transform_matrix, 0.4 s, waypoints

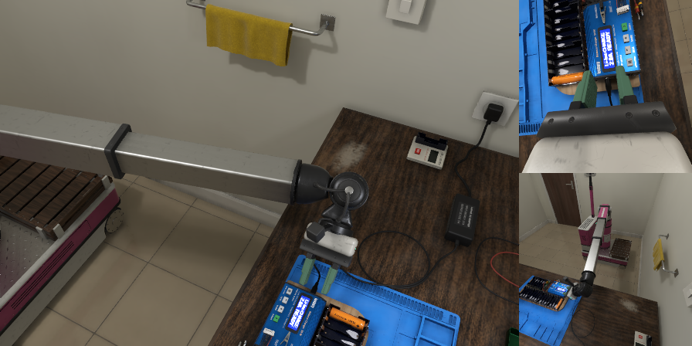R 47 -1227 827, -79 0 -61, 0 100 -1, 33. Camera -360 -1309 1568, 61 30 -73, 44 -90 0
matrix: -0.613 0.005 -0.790 0.047 0.009 1.000 -0.001 -1.227 0.790 -0.008 -0.613 0.827; gripper: 0.033

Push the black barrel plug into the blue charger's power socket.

matrix: -0.613 0.005 -0.790 0.074 0.010 1.000 -0.001 -1.227 0.790 -0.008 -0.613 0.879; gripper: 0.052
